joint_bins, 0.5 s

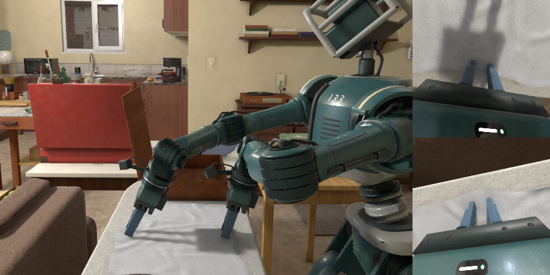R joints 76 -6 -83 54 -130 75 -117, 608 76 896, 46 1 -89, 2 -100 0, 26. L joints 83 36 -98 127 -118 83 -93, 377 89 895, 28 -3 -96, -11 -99 0, 26. Torso joints 390. Base. Camera 473 1040 1319, -5 -98 -20, -100 4 1

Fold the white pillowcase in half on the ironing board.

127 133 124 140 120 126 139 36 129 127 130 122 139 128 122 29 128 128 128 128
